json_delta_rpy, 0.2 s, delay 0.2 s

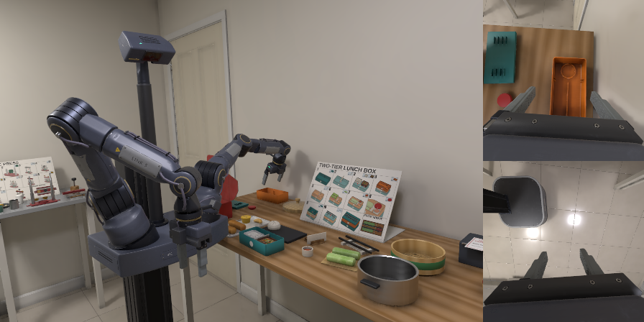R 438 -172 161, 0 0 -100, 100 7 0, 64. L -139 826 121, -44 4 -90, 13 99 -2, 110. Base. Camera 1112 -637 559, -71 69 -16, 70 71 -5

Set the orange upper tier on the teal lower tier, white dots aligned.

{"left": {"position": {"x": -0.5, "y": 0.9, "z": 0.0}}}
